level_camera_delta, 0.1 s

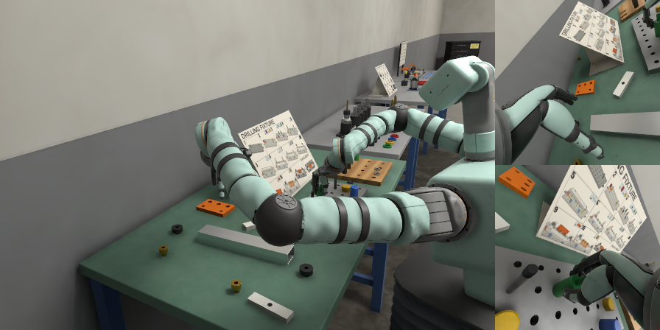R 225 514 1101, 1 100 2, -37 -1 93, 21, tips 13 21 104, 20 54 106, 5 56 105. L -92 396 900, 0 100 0, 19 0 -98, 81, tips 13 10 103, 18 -89 104, 3 -90 105. Base. Camera 589, -1 34 94, 100 4 0

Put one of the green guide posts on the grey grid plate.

R500501500500500500486t500499500i500499500m500499500 L500500500500500500500 B500500500
